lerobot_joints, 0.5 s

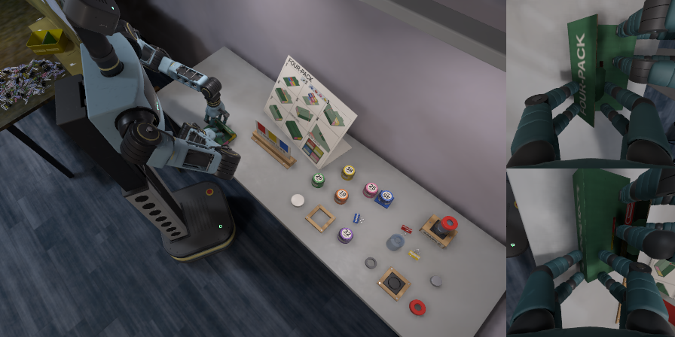R joints 49 11 -120 103 5 -73 100, 284 44 30, 49 21 -85, 78 33 53, 20, tips 19 -18 131, 19 18 131, -19 18 131, -19 -18 131. L joints 10 35 -51 111 33 -90 77, 309 131 52, -6 -3 -100, -91 -40 7, 30, tips 18 24 131, 19 -23 131, -19 -23 131, -19 23 131. Torso joints 862. Base. Camera 252 -810 1233, 10 48 -87, 94 -33 -8
{"right_j1.pos": 49.0, "right_j2.pos": 11.4, "right_j3.pos": -120.4, "right_j4.pos": 102.9, "right_j5.pos": 4.7, "right_j6.pos": -73.1, "right_j7.pos": 100.4, "right_grip.pos": 18, "right_thumb_x.pos": 18.5, "right_thumb_y.pos": -18.4, "right_thumb_z.pos": 130.9, "right_index_x.pos": 18.6, "right_index_y.pos": 18.0, "right_index_z.pos": 131.1, "right_middle_x.pos": -18.6, "right_middle_y.pos": 18.1, "right_middle_z.pos": 131.0, "right_ring_x.pos": -18.6, "right_ring_y.pos": -18.0, "right_ring_z.pos": 130.8, "left_j1.pos": 10.5, "left_j2.pos": 34.5, "left_j3.pos": -51.4, "left_j4.pos": 111.1, "left_j5.pos": 33.3, "left_j6.pos": -90.2, "left_j7.pos": 77.2, "left_grip.pos": 27, "left_thumb_x.pos": 18.4, "left_thumb_y.pos": 23.6, "left_thumb_z.pos": 130.8, "left_index_x.pos": 18.6, "left_index_y.pos": -23.0, "left_index_z.pos": 131.0, "left_middle_x.pos": -18.6, "left_middle_y.pos": -23.4, "left_middle_z.pos": 131.3, "left_ring_x.pos": -18.6, "left_ring_y.pos": 23.0, "left_ring_z.pos": 131.3, "t1.pos": 862.2, "forward.pos": 0.0, "left.pos": 0.0, "turn_left.pos": 0.0}

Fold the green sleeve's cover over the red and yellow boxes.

{"right_j1.pos": 48.9, "right_j2.pos": 11.3, "right_j3.pos": -120.4, "right_j4.pos": 102.4, "right_j5.pos": 5.2, "right_j6.pos": -72.9, "right_j7.pos": 100.2, "right_grip.pos": 17, "right_thumb_x.pos": 18.5, "right_thumb_y.pos": -18.3, "right_thumb_z.pos": 130.9, "right_index_x.pos": 18.6, "right_index_y.pos": 16.5, "right_index_z.pos": 131.1, "right_middle_x.pos": -18.6, "right_middle_y.pos": 15.5, "right_middle_z.pos": 131.1, "right_ring_x.pos": -18.6, "right_ring_y.pos": -17.5, "right_ring_z.pos": 130.9, "left_j1.pos": 10.5, "left_j2.pos": 34.4, "left_j3.pos": -51.4, "left_j4.pos": 110.3, "left_j5.pos": 33.3, "left_j6.pos": -89.7, "left_j7.pos": 76.8, "left_grip.pos": 26, "left_thumb_x.pos": 18.3, "left_thumb_y.pos": 22.6, "left_thumb_z.pos": 131.2, "left_index_x.pos": 18.6, "left_index_y.pos": -22.8, "left_index_z.pos": 131.4, "left_middle_x.pos": -18.6, "left_middle_y.pos": -22.6, "left_middle_z.pos": 131.1, "left_ring_x.pos": -18.6, "left_ring_y.pos": 22.9, "left_ring_z.pos": 131.3, "t1.pos": 861.9, "forward.pos": 0.0, "left.pos": 0.0, "turn_left.pos": 0.0}
